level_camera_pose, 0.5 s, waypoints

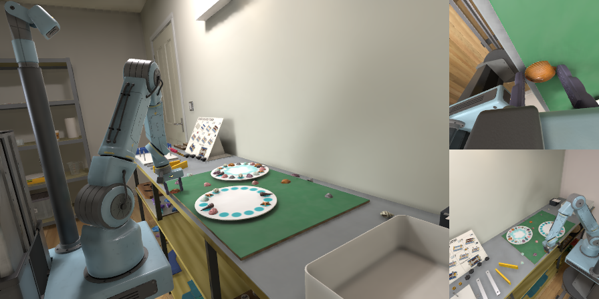R -275 365 1001, 10 99 3, 95 -10 30, 49. Camera 1221, -2 20 98, 100 9 0
R431591500510599503595490530049

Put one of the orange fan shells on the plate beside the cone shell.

R432588500509600503595490529036
